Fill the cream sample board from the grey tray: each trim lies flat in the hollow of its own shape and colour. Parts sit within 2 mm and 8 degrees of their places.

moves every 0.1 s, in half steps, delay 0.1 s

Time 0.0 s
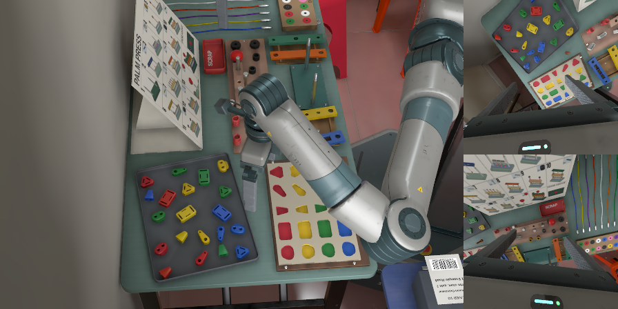C553 R493761571500600500532500595128e547705637 L509769439500600500532500595128e568739392

R503498501 L503498501
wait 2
Re496500498 Le502494499
R503500501
Re496494500 Le503486498
Re496490500 Le506484499
Re495486503 Le508480498
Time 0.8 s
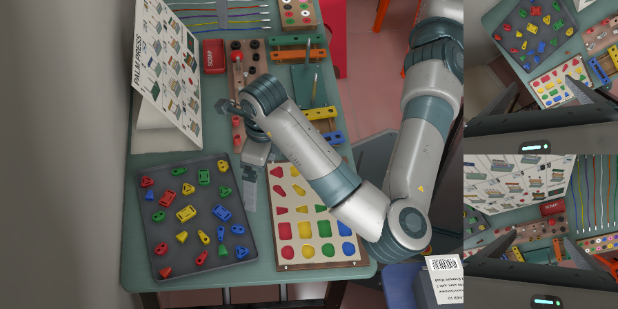C553 R493762571500600500532500595128e546705637 L509769439500600500532500595128e569738392

Re495488503 L503500501e508478498
Re495486503 Le510476497
Re495486503 Le510472497
Re495482503 Le511470496
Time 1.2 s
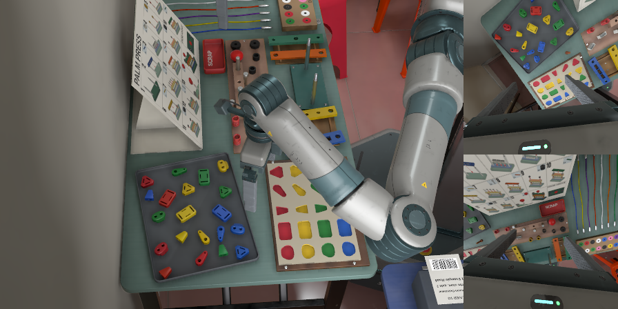C553 R493762571500600500532500595128e546702638 L509769439500600500532500595128e570735391

Re493482504 Le512466498
Re493480504 Le512464498
Re492478502 Le512460498
Re492478502 Le512456498
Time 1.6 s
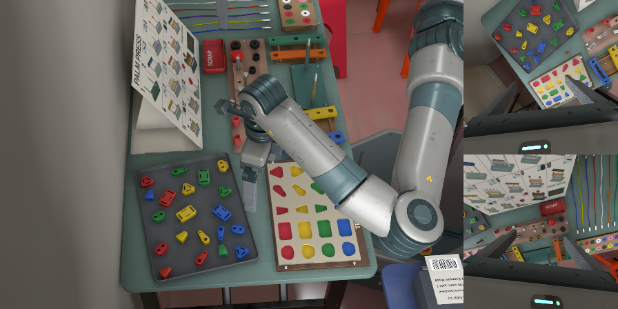C553 R493762571500600500532500595128e545699639 L509769439500600500532500595128e572730391

R504500502e494478501 Le512454498
Re494478501 Le512456498
Re494478501 Le511454499
Re493476499 Le511452499
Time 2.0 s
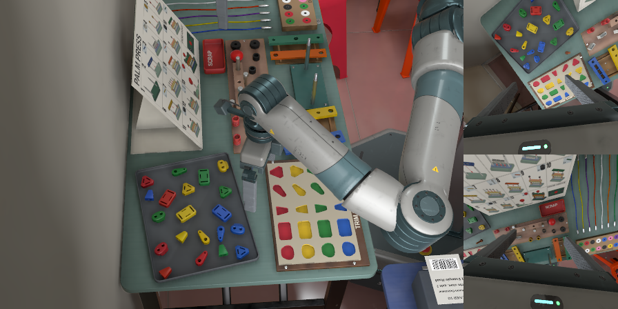C553 R493762571500600500532500595128e544695640 L509770439500600500532500595128e574723390

Re493476499 Le510448497
Re495476498 Le508446498
Re495480498 Le506450499
Re495478498 Le504448500
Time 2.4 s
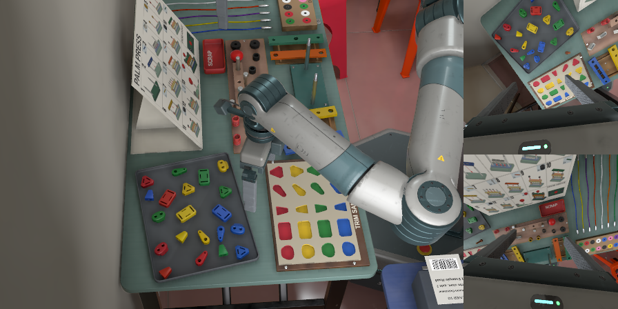C553 R493762571500600500532500595128e543691640 L508769439500600500532500595128e576715390

Re495478496 Le504444500
Re495476496 Le502440499
Re495478496 Le500444500
R503498501e495478496 L503496501e498442501
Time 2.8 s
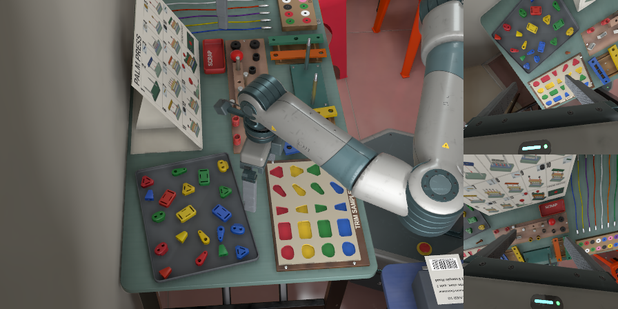C553 R493762571500600500532500595128e543687640 L509770439500600500532500595128e577707389

R503496501e497478495 Le498440501
Re497480495 Le496442500
Re497484495 Le494448501
Re497486495 Le494456501
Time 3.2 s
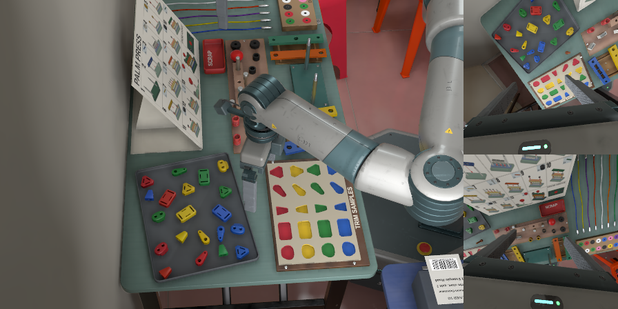C553 R493762571500600500532500595128e542683640 L508769439500600500532500595128e577698389

Re497486495 Le494460501
Re499488494 Le494466501
R503496501e499490494 Le494470501
L503494501
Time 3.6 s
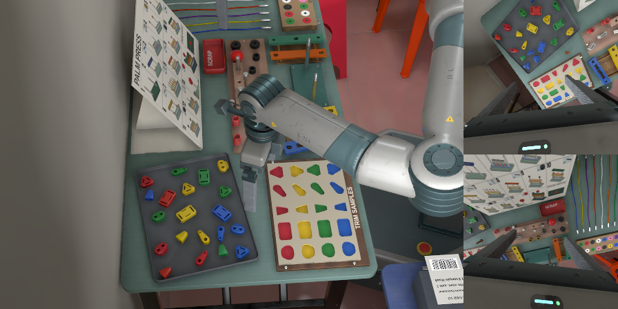C553 R493762571500600500532500595128e542681640 L509770439500600500532500595128e577692390

Le494482501
hold
hold
hold
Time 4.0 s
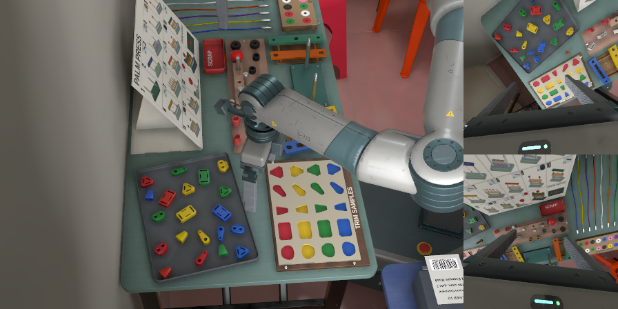C553 R493762571500600500532500595128e542679640 L509769439500600500532500595128e577689390

hold
L501504502500500500481
L498512504500498500462
L489536504500494500500e474492508
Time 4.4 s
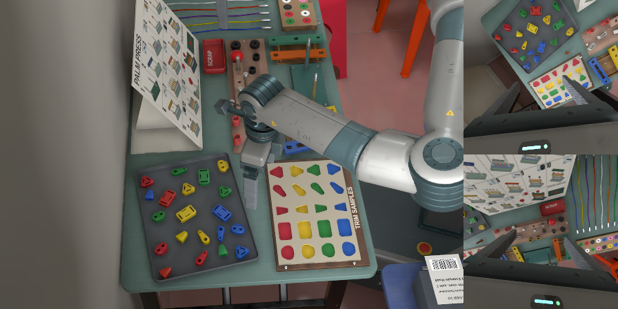C553 R493762571500600500532500595128e542679640 L508770439500600500532500595099e577689390

L480558505500492500482e457484513
L469582506500488500500e432458522
L464594505499488503481e403428532
L463600503499486503500e374400553
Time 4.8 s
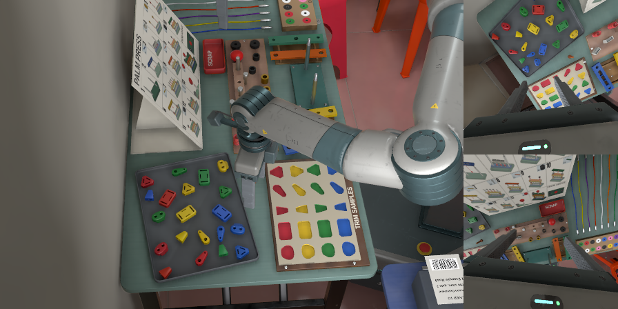C553 R493762571500600500532500595128e542679640 L505780440501600500528500596058e571687391

L464602502499486503482e359398571
L469602502501488502500e349416590
L475600500501490502500e357452597
L483584503e385474586
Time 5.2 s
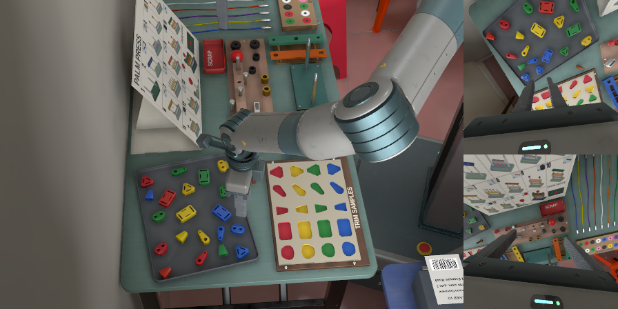C553 R493762571500600500532500595128e542679640 L499797441501600500521500598034e550671401

L494568506e394476590
L498546504501498502500e393466604
L498524501e413470590
Le449480556
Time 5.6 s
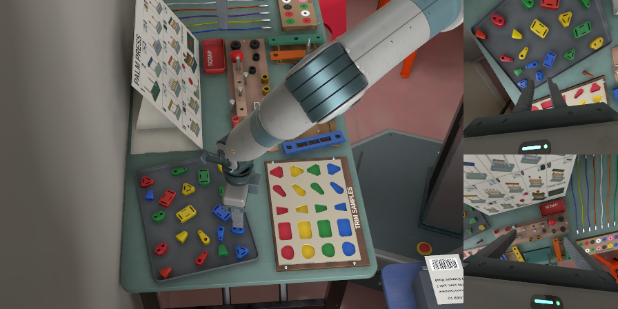C553 R493761571500600500532500595128e542679640 L497808441500600500518499598034e532666415

hold
hold
L504498500498500501500
hold
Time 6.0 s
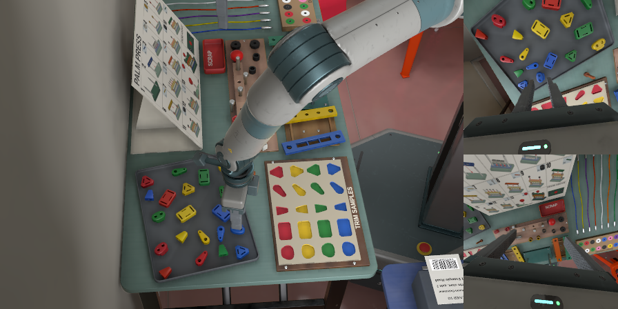C553 R493761571500600500532500595128e542679640 L497809441500600500518500598034e526663422

hold
hold
hold
L503496501
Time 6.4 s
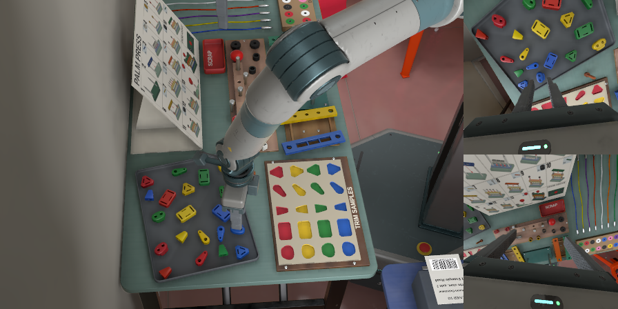C553 R493762571500600500532500595128e542679640 L496809441500600500518500598034e525663423

L502494496
L501490490
L498484480498498501500e517500481
L498478471497496502500e527498471
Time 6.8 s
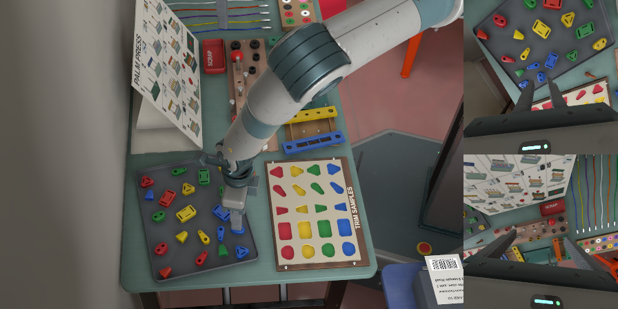C553 R493762571500600500532500595128e542679640 L496808440500600500518500598034e526663422

L498474464495496503500e533498465
L500470456495496503500e538496462
L502468451493496504500e544496459
L503468445493496504500e549498456
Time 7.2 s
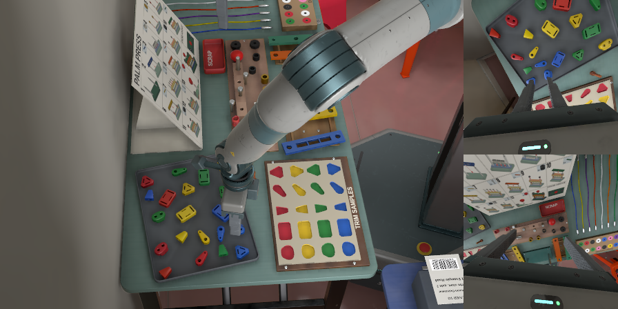C553 R493761571500600500532500595128e542679640 L496805434498600497516503599034e531662417

L507468443493494504500e558506449
L510470444495494503500e561508449
L514472444495494503500e566520446
L517478449497494502500e569528447
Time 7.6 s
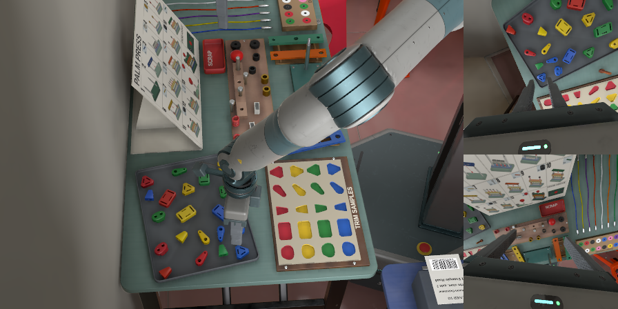C553 R493761571500600500532500595128e542679640 L496800425497600494513506599034e541661409

L518484455496494500500e568536450
L521490465497494499500e566548454
L522496474497494499500e568552457
L522502483e562566463
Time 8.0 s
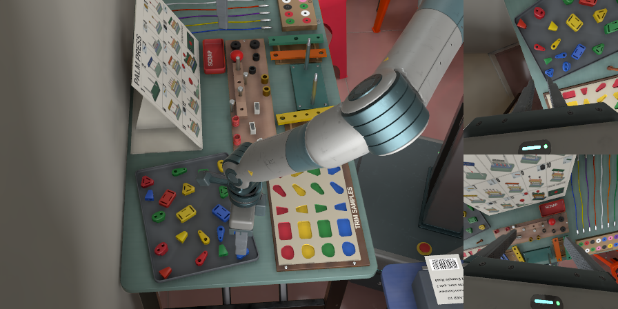C553 R493761571500600500532500595128e542679640 L499798417497600493510508599034e552666400

L520508495500498500500e558574469
L517512506502500499500
L515516519503500498500e553592479
L513518527503502498500e547602485
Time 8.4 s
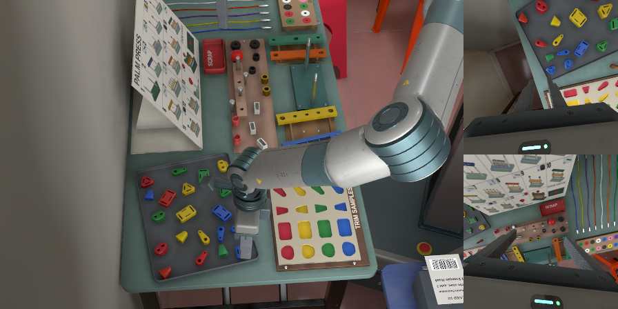C553 R493761571500600500532500595128e542679640 L501800417497600493509507599034e561675395

L507520537505502497500e539606492
L501520546505504497500e528604500
L496520553505506497500
L491518558503506498500
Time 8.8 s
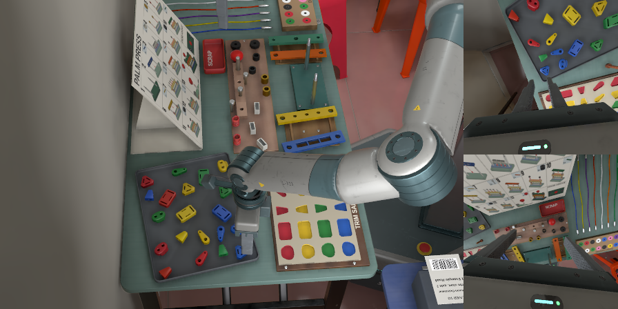C553 R493761571500600500532500595128e542679640 L502803422499600496510504599034e568689393

L488514560503506498500
L485510559504506500500
L484508557504508500500
L484506553504508500500
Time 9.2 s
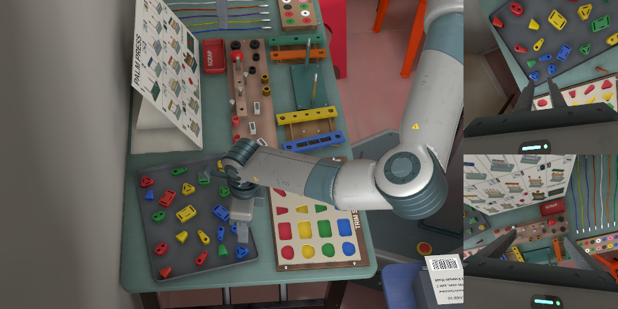C553 R493762571500600500532500595128e542679640 L499806431500600498513502599034e569704395

L485504547
L489502541503506501500
L491500533
L495498524
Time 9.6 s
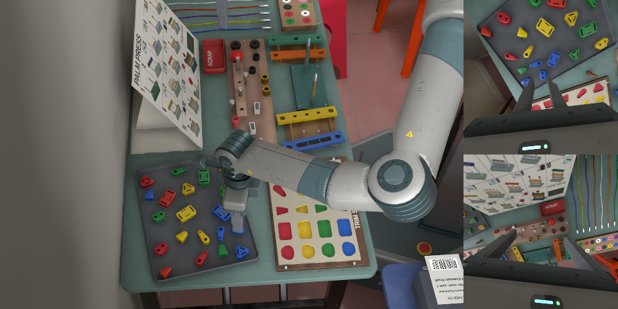C553 R493762571500600500532500595128e542679640 L497807438500600500517500599034e567712398

hold
hold
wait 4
L503496501
L505494502
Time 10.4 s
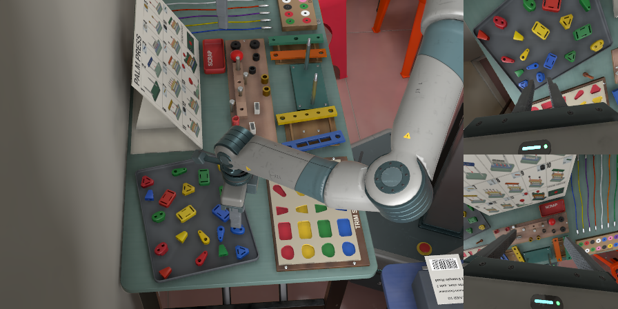C553 R493761571500600500532500595128e542679640 L496807441500600500518500598034e567714399

hold
hold
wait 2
L503500501
L501504502
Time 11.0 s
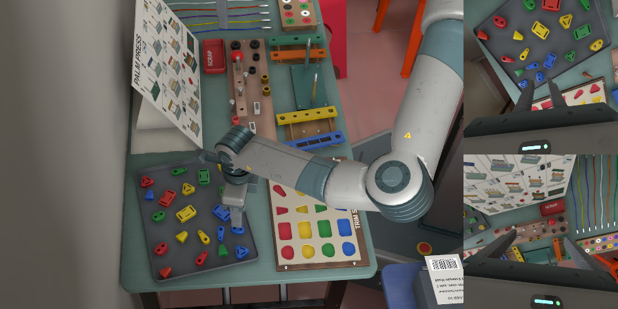C553 R493761571500600500532500595128e542679640 L496807441500600500518500598034e567714399

L501516502
L501526502
L503532501
L503534501
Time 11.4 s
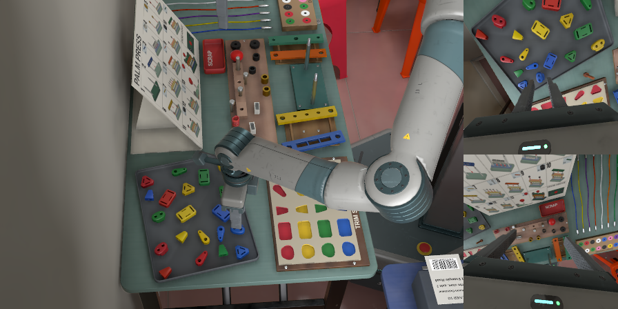C553 R493761571500600500532500595128e542679640 L496809441500600500518500598034e567716400

L503532501
L503526501
L500516500
hold
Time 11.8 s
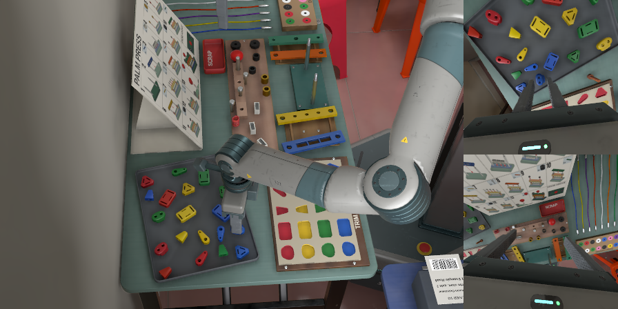C553 R493761571500600500532500595128e542679640 L496815441500600500518500598034e567720401

L503502501
L503500501
hold
hold
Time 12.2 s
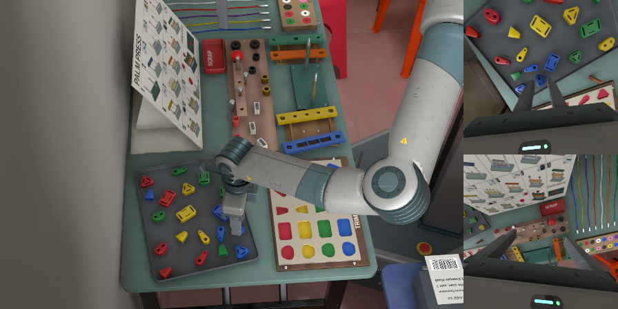C553 R493761571500600500532500595128e542679640 L496816441500600500518500598034e567720402

hold
L503500501500504500500
L503502501500506500500
L503510501500506500500
L503514501498506501500
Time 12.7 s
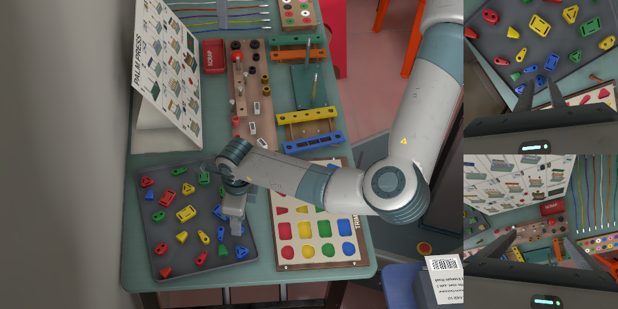C553 R493761571500600500532500595128e542679640 L496816441500600500520500598034e567721402

L503518501
L503516501
L503512501500500500500
hold
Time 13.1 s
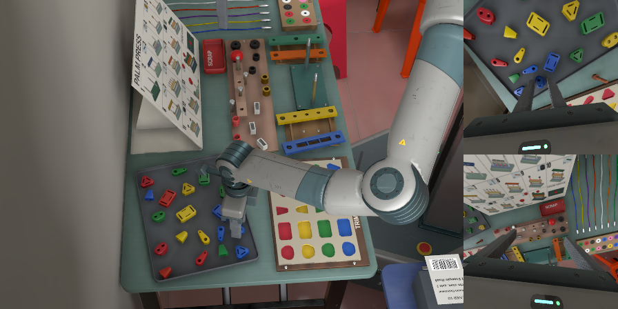C553 R493761571500600500532500595128e542679640 L496819441500600500522500598034e567723403

hold
hold
L503496501500500500489
hold
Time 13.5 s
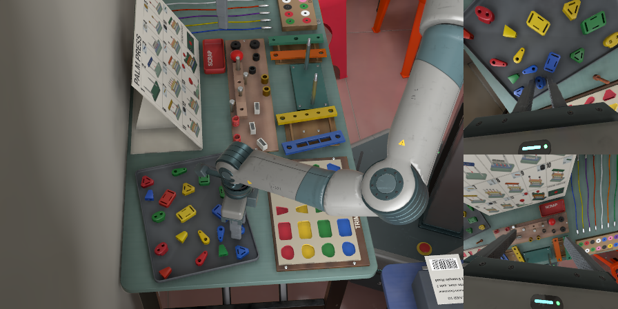C553 R493761571500600500532500595128e542679640 L496820441500600500521500598032e567723403

hold
hold
L503498501500500500496
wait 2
L501480502
L503464501
L504452500501502502500
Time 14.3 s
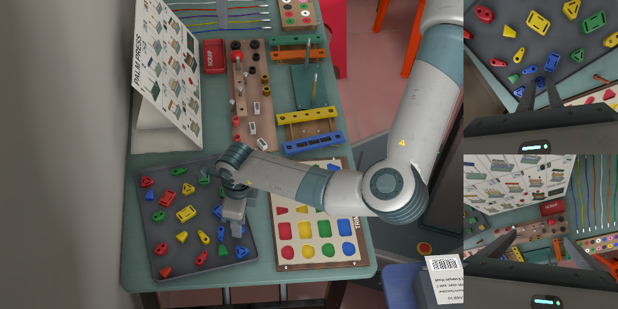C553 R493762571500600500532500595128e542679640 L496820441500600500521500598027e567723403

L517454497500508500500
L545462490500524500500
L580472482500544500500
L611484474500562500500
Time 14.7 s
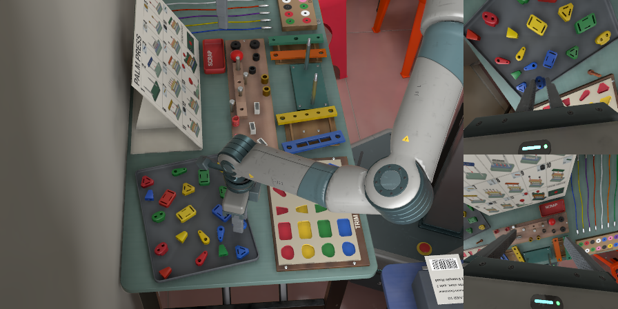C553 R493762571500600500532500595128e542679640 L498813440500600500526500597027e568716400

L633490471500574500500
L648494469500584500500
L661496468501592497500
L672496467501596497500
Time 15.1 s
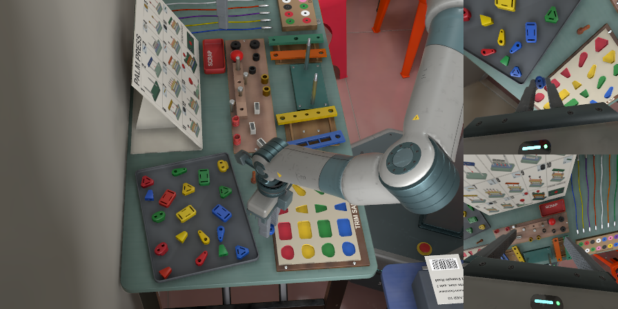C553 R494761571500600500532500595128e542679640 L517812435498600499559502581027e569691392

L679498467502598496500
L675500468502594496500
L656504471502584496500
L627510476501568497500
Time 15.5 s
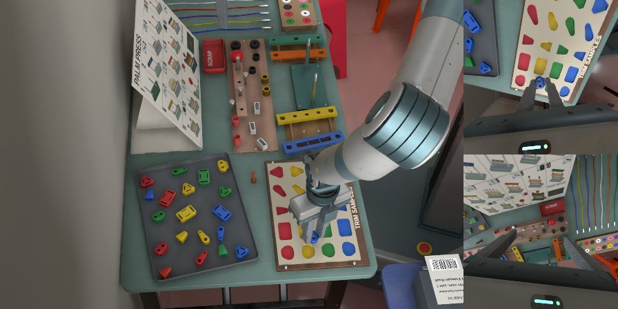C553 R493762571500600500532500595128e542679640 L543812430499600500592501540027e560668396

L590516484499548498500
L556518489500530500500
L529518495
L515514498500506500500
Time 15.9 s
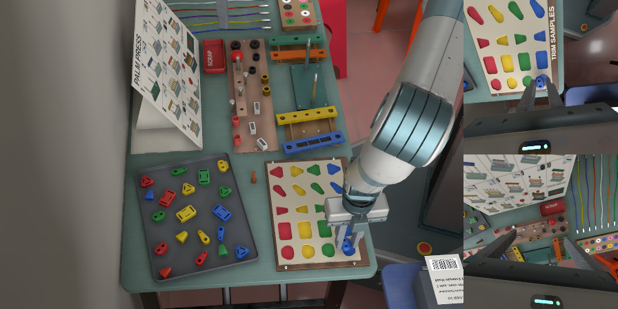C553 R494761571500600500532500595128e542679640 L560815426500600500600500509027e561668395

hold
L504504500
hold
hold
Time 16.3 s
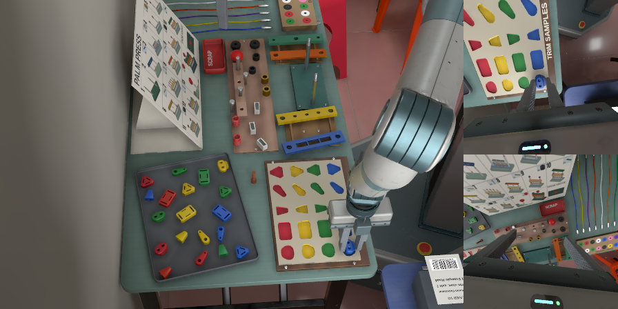C553 R493762571500600500532500595128e542679640 L561817426500600500600500506027e562670395

hold
L502502499
L502506499
L503510501
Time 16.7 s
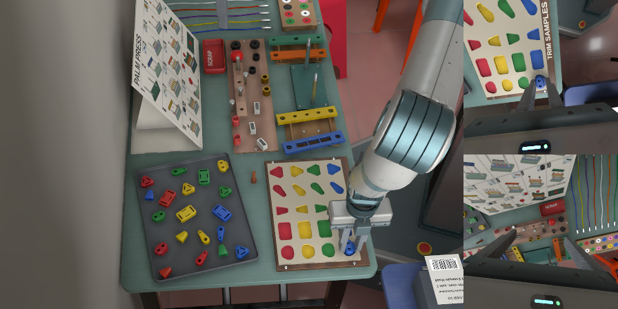C553 R493761571500600500532500595128e542679640 L561817426500600500600500506027e562671394

L503510501
hold
L503502501
hold
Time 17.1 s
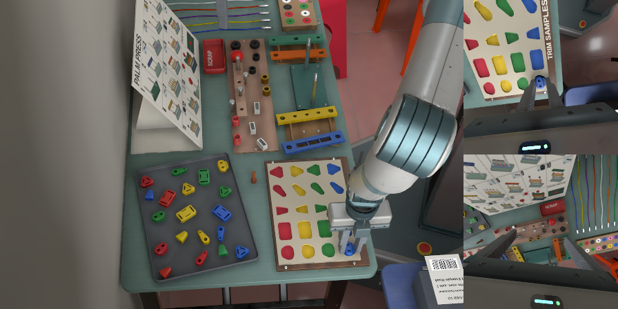C553 R493761571500600500532500595128e542679640 L561819426500600500600500506027e563673394

hold
hold
L503498501500500500510
L503498501500500500505
hold
